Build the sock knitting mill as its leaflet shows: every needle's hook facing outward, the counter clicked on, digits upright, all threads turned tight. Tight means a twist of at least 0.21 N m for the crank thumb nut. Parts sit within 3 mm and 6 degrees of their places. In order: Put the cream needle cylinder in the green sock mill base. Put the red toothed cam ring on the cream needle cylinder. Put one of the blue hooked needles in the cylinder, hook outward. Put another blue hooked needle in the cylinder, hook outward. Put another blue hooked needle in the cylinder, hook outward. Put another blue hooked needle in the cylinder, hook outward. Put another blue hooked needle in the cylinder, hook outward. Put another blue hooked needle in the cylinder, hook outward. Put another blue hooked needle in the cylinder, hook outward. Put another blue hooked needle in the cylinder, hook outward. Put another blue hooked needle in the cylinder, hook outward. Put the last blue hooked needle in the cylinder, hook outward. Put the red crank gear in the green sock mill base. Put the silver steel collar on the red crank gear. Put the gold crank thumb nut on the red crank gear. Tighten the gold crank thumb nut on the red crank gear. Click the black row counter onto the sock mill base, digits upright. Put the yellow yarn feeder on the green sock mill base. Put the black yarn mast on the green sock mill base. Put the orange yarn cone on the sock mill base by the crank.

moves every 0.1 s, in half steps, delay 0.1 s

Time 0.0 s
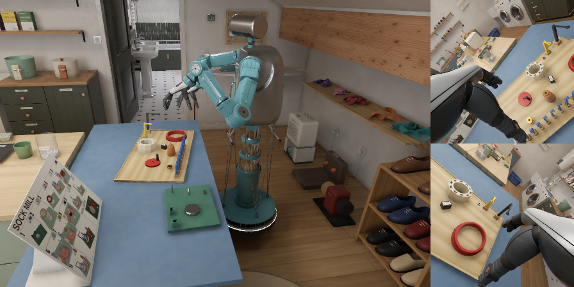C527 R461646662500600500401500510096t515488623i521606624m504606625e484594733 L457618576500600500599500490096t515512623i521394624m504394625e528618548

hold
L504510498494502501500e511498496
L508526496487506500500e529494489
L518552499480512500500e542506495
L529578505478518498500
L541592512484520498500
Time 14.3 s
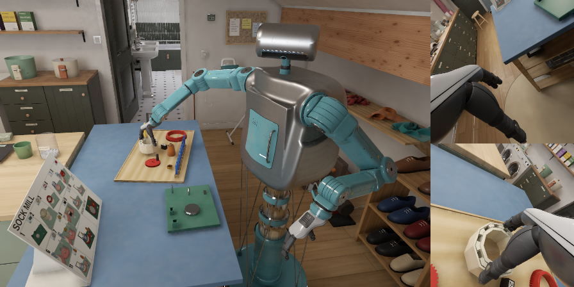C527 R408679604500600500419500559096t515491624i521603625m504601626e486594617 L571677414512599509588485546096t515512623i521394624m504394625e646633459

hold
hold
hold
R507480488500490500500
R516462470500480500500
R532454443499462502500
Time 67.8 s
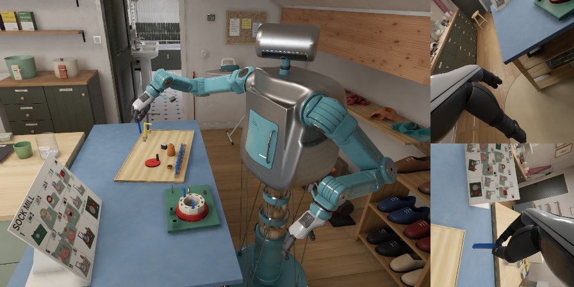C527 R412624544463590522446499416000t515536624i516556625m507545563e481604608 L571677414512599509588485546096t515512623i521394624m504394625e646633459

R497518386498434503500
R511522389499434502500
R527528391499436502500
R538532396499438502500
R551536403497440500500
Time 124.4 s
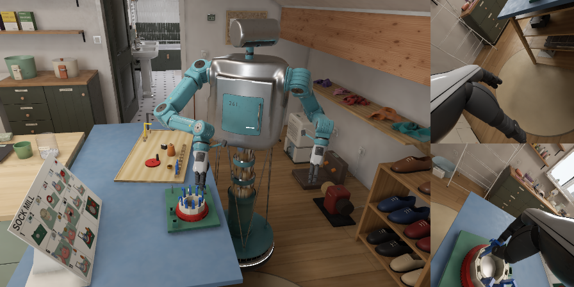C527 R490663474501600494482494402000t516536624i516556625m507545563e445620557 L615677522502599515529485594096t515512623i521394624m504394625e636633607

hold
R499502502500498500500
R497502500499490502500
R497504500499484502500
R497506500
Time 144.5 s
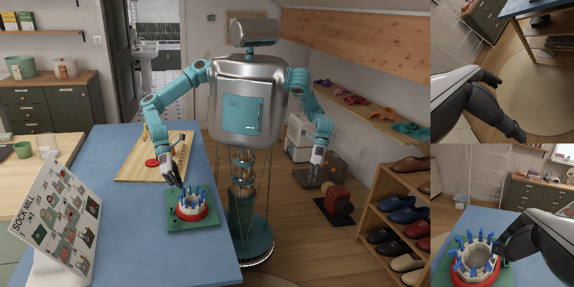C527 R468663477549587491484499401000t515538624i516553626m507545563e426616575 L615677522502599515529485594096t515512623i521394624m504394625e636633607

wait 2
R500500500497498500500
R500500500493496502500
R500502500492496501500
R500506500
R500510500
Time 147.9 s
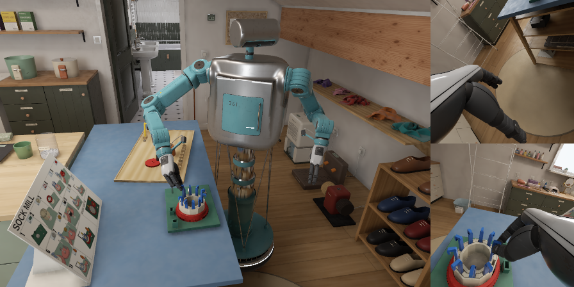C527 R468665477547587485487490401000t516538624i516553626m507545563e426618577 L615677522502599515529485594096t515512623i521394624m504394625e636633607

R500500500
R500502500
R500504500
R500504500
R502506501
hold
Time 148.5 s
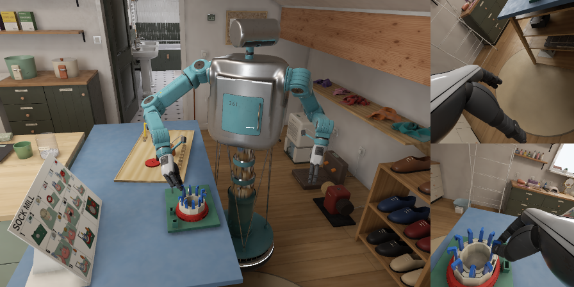C527 R468665477547587485487490401000t516538624i516553626m507545563e427618577 L615677522502599515529486594096t515512623i521394624m504394625e636633607

hold
R500506500
R500504500
R500502500
hold
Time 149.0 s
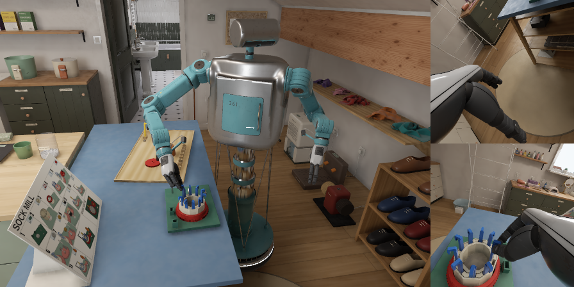C527 R468665477547587485487490401000t516538624i516553626m507545563e427618577 L615677522502599515529485594096t515512623i521394624m504394625e636633607

R500500503
hold
R499500502
R500498500
R503498500
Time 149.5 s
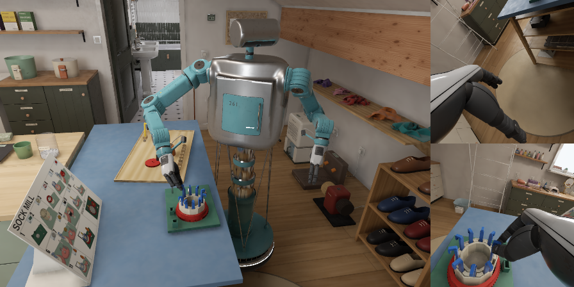C527 R468665477547587485487490401000t516538624i516553626m507545563e426618577 L615677522502599515529485594096t515512623i521394624m504394625e636633607

hold
R501502498
R500506500
R500506500
R500506500
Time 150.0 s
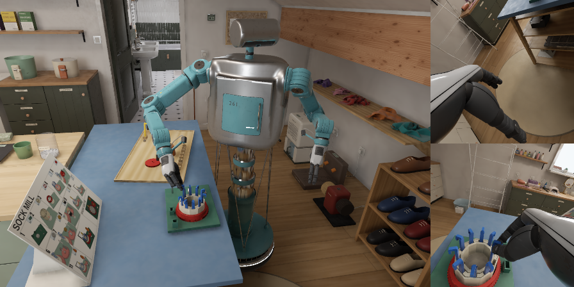C527 R469665477547587485487490401000t516538624i516553626m507545563e427618577 L615677522502599515529486594096t515512623i521394624m504394625e636633607

hold
hold
R500502500
R501502498
Rt500512496i502486494
R497500498
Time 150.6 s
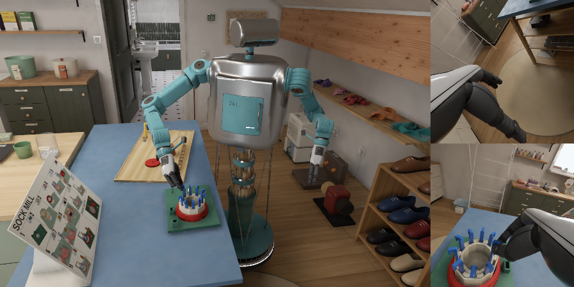C527 R469665477547587485487490401000t516538624i516553625m507545563e427618577 L615677522502599515529485594096t515512623i521394624m504394625e636633607

hold
R497498500
hold
hold
R500502500
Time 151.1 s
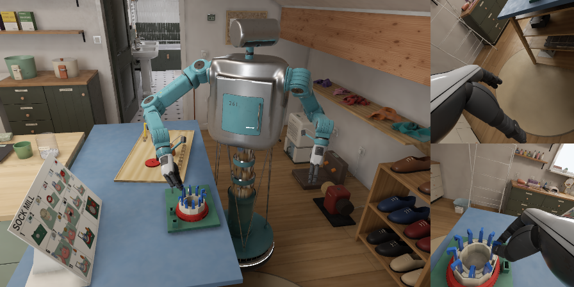C527 R468665477547587485487490401000t515538624i516553625m507545563e427618577 L615677522502599515529485594096t515512623i521394624m504394625e636633607

R500504500
R500506500
R500508500
hold
R502506501
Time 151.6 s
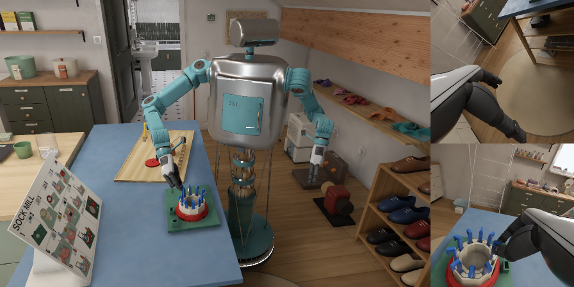C527 R468665477547587484487489401000t515538624i516552625m507545563e427618577 L615677522502599515529486594096t515512623i521394624m504394625e636633607

R499502504
hold
R500502503
R502500504
R502500501
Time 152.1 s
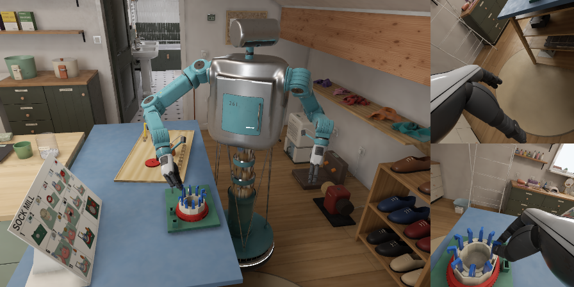C527 R468665478547587485487490401000t514538624i516552625m507545563e426618578 L615677522502599515529485594096t515512623i521394624m504394625e636633607

R498502499
Rt502513496i502487496
R500504500
R501504498
R500506500
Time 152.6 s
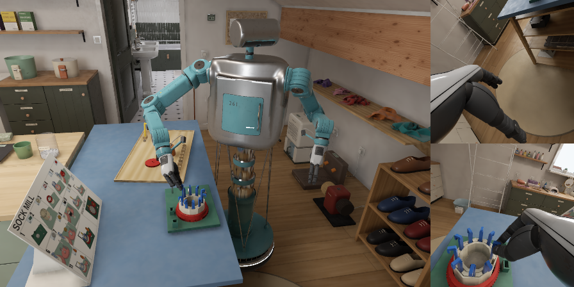C527 R468665477547587485487490401000t515538624i516552626m507545563e426618577 L615677522502599515529486594096t515512623i521394624m504394625e636633607

R502504501
R503502505
hold
R503500500
R504498498
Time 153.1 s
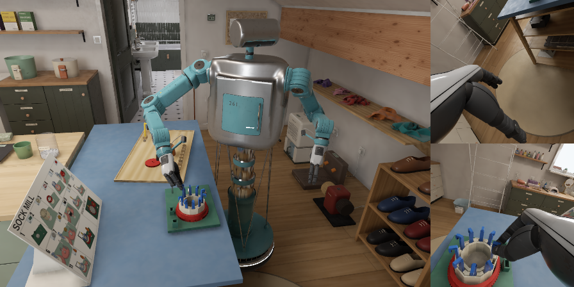C527 R469665478547587485487490401000t515537625i516552626m507545563e426618578 L615677522502599515529485594096t515512623i521394624m504394625e636633607

hold
R502498497
R502498497
R501500498t503513495
R500504500
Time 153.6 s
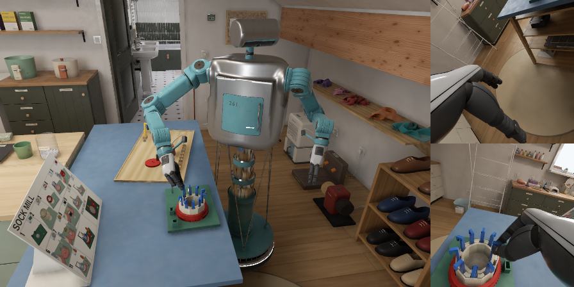C527 R469665477547587485487490401000t515538624i516552626m507545563e427618577 L615677522502599515529485594096t515512623i521394624m504394625e636633607

hold
R500504500
R500506500
R500506500
R500504500
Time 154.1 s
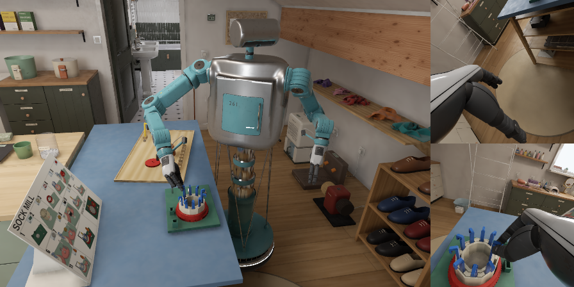C527 R469666477547587485487490401000t515538624i516552626m507545563e427619577 L615677522502599515529485594096t515512623i521394624m504394625e636633607

R500504500
R500506500
hold
R500504500
R500504500
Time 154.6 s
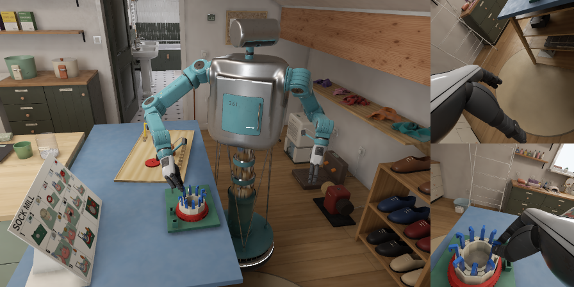C527 R469667477547587485487490401000t515538624i516552626m507545563e427619577 L615677522502599515529485594096t515512623i521394624m504394625e636633607

R500506500
R501506498
hold
R500504500
R499506502
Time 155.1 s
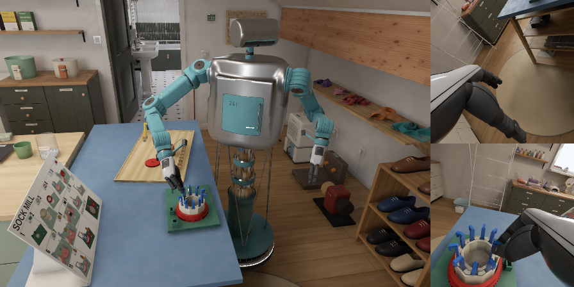C527 R469668477547587485487490401000t515538624i516552626m507545563e428620577 L615677522502599515529485594096t515512623i521394624m504394625e636633607

R500506500
R500506500
hold
R500504500
R500506500
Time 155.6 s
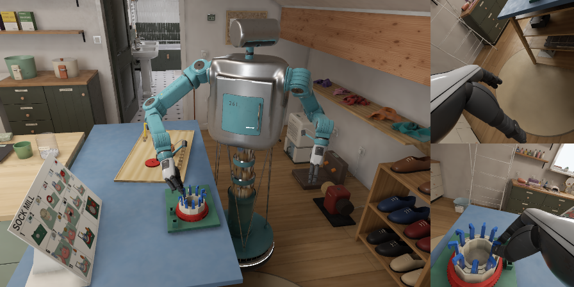C527 R469670477547587485487490401000t515538624i516552626m507545563e428620577 L615677522502599515529485594096t515512623i521394624m504394625e636633607

R500506500
R500504500
R500504500
R500506500
R500506500
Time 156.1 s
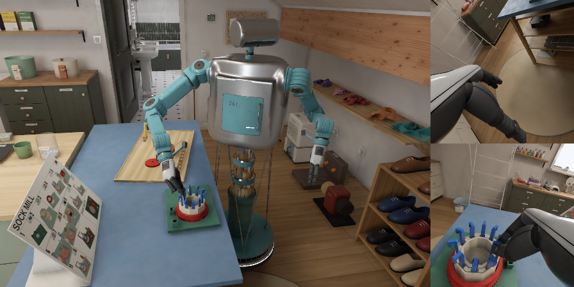C527 R469671477547587485487490401000t515538624i516552626m507545563e428621577 L615677522502599515529485594096t515512623i521394624m504394625e636633607

R500504500
R500504500
R500504500
R500506500
hold
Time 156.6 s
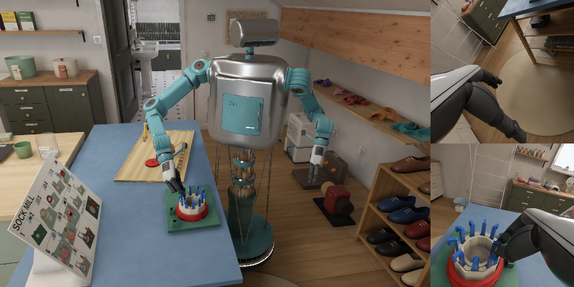C527 R469673477547587485487490401000t515538624i516552626m507545563e429621577 L615677522502599515529485594096t515512623i521394624m504394625e636633607

R500504500
R500504500
R500506500
R500506500
R500504500
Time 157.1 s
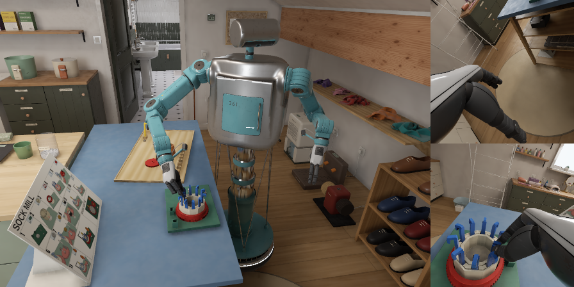C527 R469674477547587485487490401000t515538624i516552626m507545563e429622577 L615677522502599515529485594096t515512623i521394624m504394625e636633607

R500504500
R500506500
R500506500
R500508500
hold
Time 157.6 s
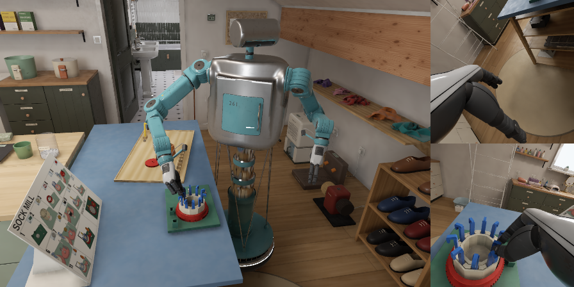C527 R469674477547587484487489401000t516538624i516552626m507545563e429622577 L615677522502599515529486594096t515512623i521394624m504394625e636633607

hold
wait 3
R500500500500500500500
hold
hold
hold
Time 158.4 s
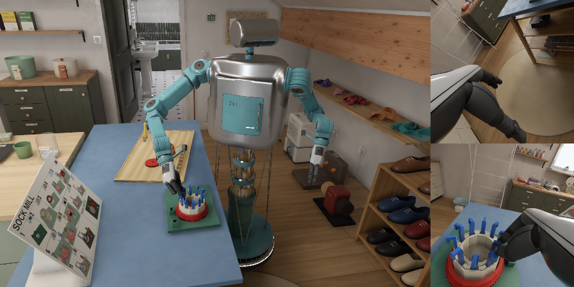C527 R469674477547587484487489401000t516538624i516552626m507545563e429622577 L615677522502599515529485594096t515512623i521394624m504394625e636633607

Rt501512496i503487494
R500498500
R500484500
R501470498
R501460498
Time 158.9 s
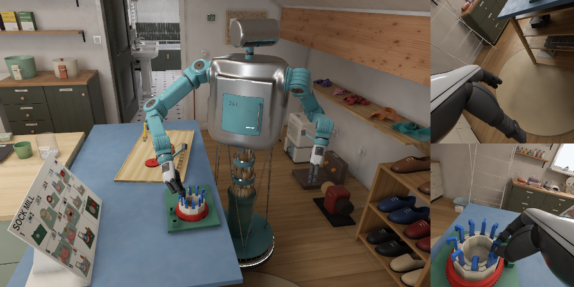C527 R469670477547587484487489401000t516538624i519552625m507545563e429621577 L615677522502599515529485594096t515512623i521394624m504394625e636633607

R500460500
R497466500
R492474501500500503500
R484484500
R482492501
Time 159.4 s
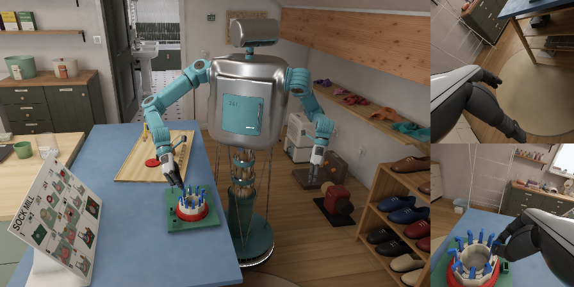C527 R467663477546588484487489401000t516538624i519552625m507545563e426618577 L615677522502599515529485594096t515512623i521394624m504394625e636633607

R488498503
hold
hold
Rt503512496
hold
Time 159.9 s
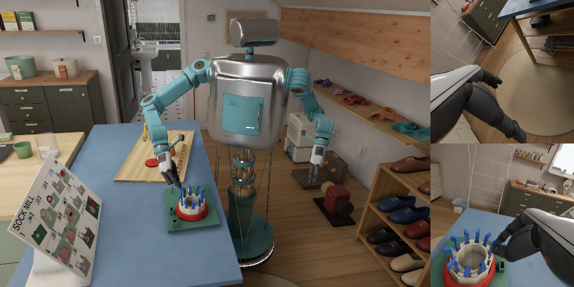C527 R466663477546588484487489401000t516538624i519552625m507545563e426618578 L615677522502599515529485594096t515512623i521394624m504394625e636633607

hold
hold
R501502498
hold
R500500500
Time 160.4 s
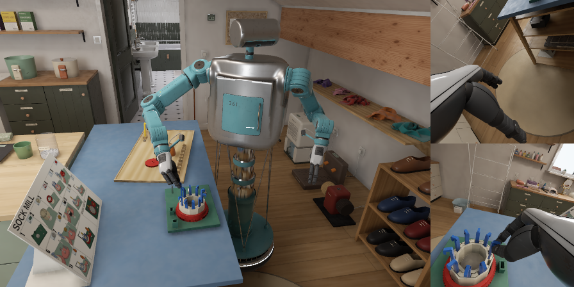C527 R466663477546588484487489401000t516538624i519552625m507545563e426618578 L615677522502599515529485594096t515512623i521394624m504394625e636633607

hold
R500500500502500501500
R500502500504504501500
R500502500507510501500
R500502500510516503500
R498504499513520503500
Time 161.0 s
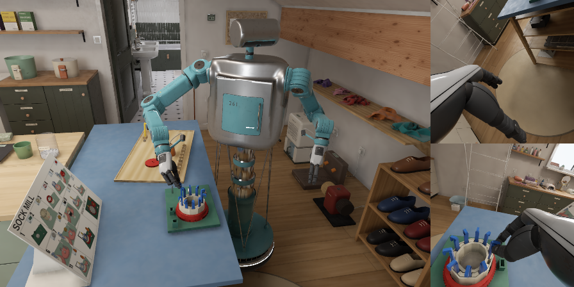C527 R466663477544589486480494402000t516538624i519552625m507545563e426618577 L615677522502599515529485594096t515512623i521394624m504394625e636633607

R498504499514522501500
R498504499514520501500
R498502499512516501500t504513496i500487495
R497502500507512501500
hold
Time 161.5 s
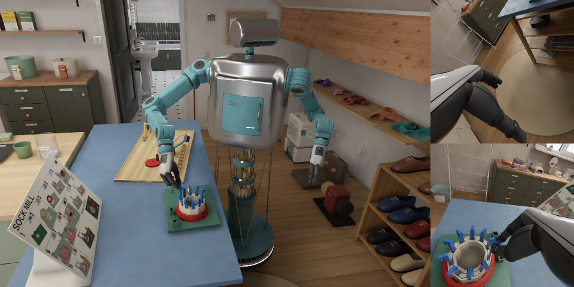C527 R465664477541591489464505407000t517538624i517553626m507545563e428619574 L615677522502599515529485594096t515512623i521394624m504394625e636633607

hold
hold
R501500498499494502500
R501500498497488500500
R501500498493484499500t502512496
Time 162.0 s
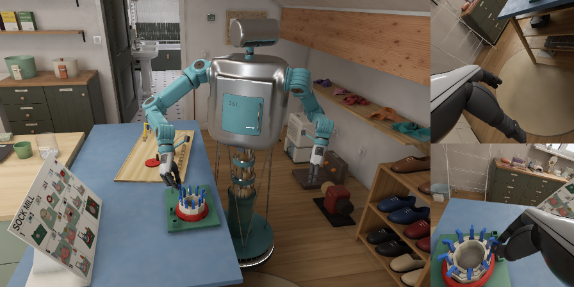C527 R466665477541591490468504405000t518538624i517553626m507545563e428618574 L615677522502599515529485594096t515512623i521394624m504394625e636633607

R500500500491480498500
R500500500491478498500
R498500499491478498500
R500500500493482499500
R501500498494486498500
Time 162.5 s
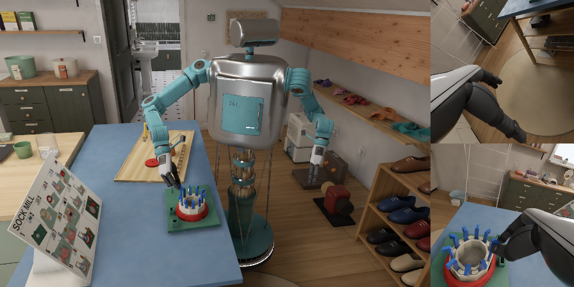C527 R466664477544589491486497401000t518538624i517553626m507545563e427617575 L615677522502599515529485594096t515512623i521394624m504394625e636633607

Rt501512496
hold
hold
hold
R499500502500498500500
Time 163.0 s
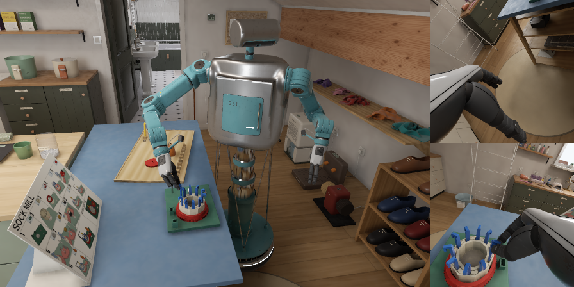C527 R466664477545589491489495401000t517538624i517553626m507545563e427617575 L615677522502599515529485594096t515512623i521394624m504394625e636633607

R499502502
R497506500
R500510500e498496499
R500510500
R498510499
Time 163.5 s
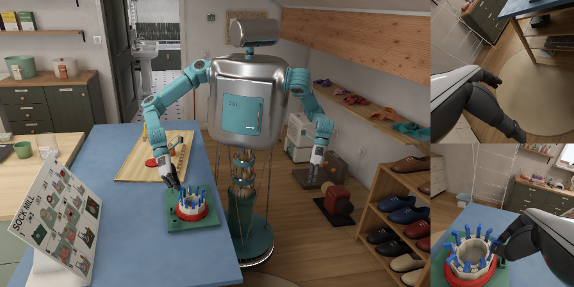C527 R465666477545589491490495401000t517538624i517553626m507545563e427617575 L615677522502599515529485594096t515512623i521394624m504394625e636633607

R500512500
R502512501
R500512500
R500512500
R500512500t500512496
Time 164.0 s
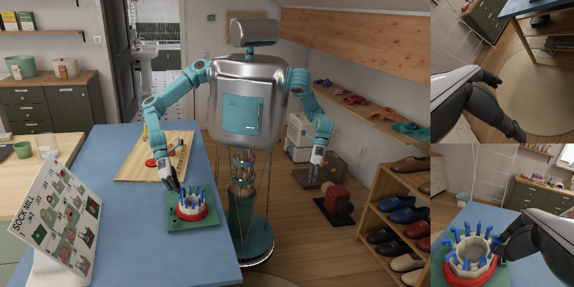C527 R466669477545589491490495401000t517538624i517553626m507545563e428618575 L615677522502599515529485594096t515512623i521394624m504394625e636633607

R500512500
R500512500
R500512500
R500512500
R500510500
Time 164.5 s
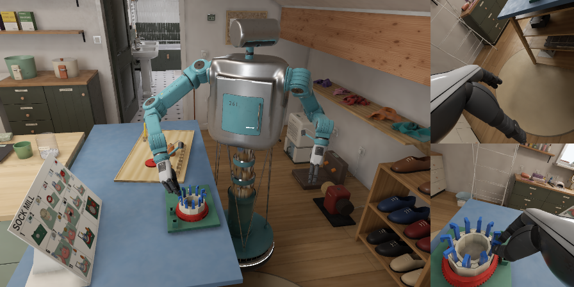C527 R466672477545589491490495401000t516538624i517553626m507545563e429620575 L615677522502599515529485594096t515512623i521394624m504394625e636633607

R500510500
hold
hold
Rt501511496i501488495
R500502500t501505499i501494498
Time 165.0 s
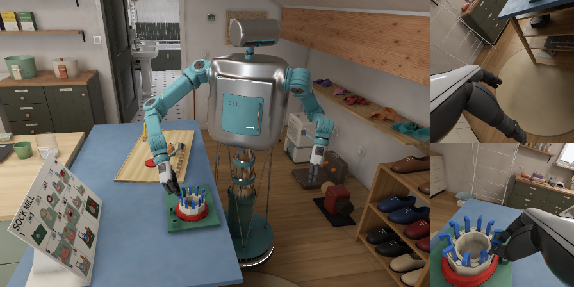C527 R466673477545589491490495401000t516538624i516553626m507545563e429620575 L615677522502599515529485594096t515512623i521394624m504394625e636633607

Rt500499500i501500500
Ri500501500
Rt500499500i500502500
Rt500498500i500502500
Rt500496500i500504500
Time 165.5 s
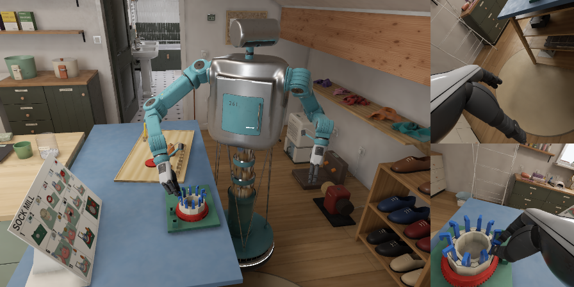C527 R466674477545589491490495401000t516535625i517555626m507545563e429620575 L615677522502599515529485594096t515512623i521394624m504394625e636633607

Rt500493499i499509499m500499505
Rt499496500i498507500m500499504
R500496500t499499500m500499508
R500478500i499501500
R497458500499502502500t500498500i500502500m500501504
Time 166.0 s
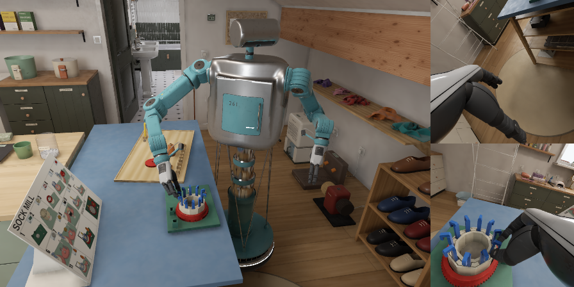C527 R466670477545589491490495401007t515531624i515563626m507543571e429619575 L615677522502599515529485594096t515512623i521394624m504394625e636633607

R488450503499504502500t500492500i500508500m500500502
R473454509500508503500t500487500i500513500m500500502
R442464523503518505500t500483500i500516500
R410476537504528508500t500482500i500517500m499500502
R395490553504536511500t500482500i500518500
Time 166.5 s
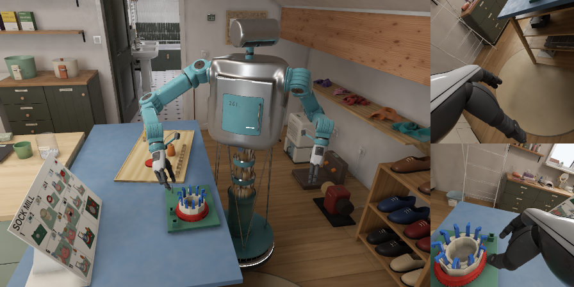C527 R453661481540591486477496403034t515513625i515581626m506543573e422614582 L615677522502599515529485594096t515512623i521394624m504394625e636633607

R394496564504542511500t500482500i500518500m500500501
R399504574506546512500t500486500i500513500
R406508581509548512500e475474572
R416512592511550511500
R425518599511550511500
